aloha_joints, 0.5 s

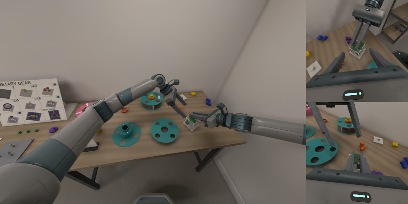R joints 77 74 -102 128 -154 27 54, 592 -268 93, 68 48 -56, 58 -82 1, 19. L joints 69 6 -66 79 -87 71 -41, 601 -204 133, -18 -68 -71, -97 25 0, 100. Torso joints 674. Base. Head 0 41. Camera 139 -3 607, 75 0 -66, 0 -100 0
[1.196, 0.110, -1.151, 1.375, -1.524, 1.235, -0.722, 0.78, 1.345, 1.286, -1.784, 2.234, -2.683, 0.465, 0.947, 0.15, 0.674, 0.000, 0.000, 0.000, 0.001, 0.721]

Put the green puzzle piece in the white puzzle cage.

[1.197, 0.110, -1.151, 1.375, -1.524, 1.235, -0.722, 0.78, 1.220, 1.279, -1.677, 2.217, -2.698, 0.464, 0.923, 0.13, 0.674, 0.000, 0.000, 0.000, -0.001, 0.721]
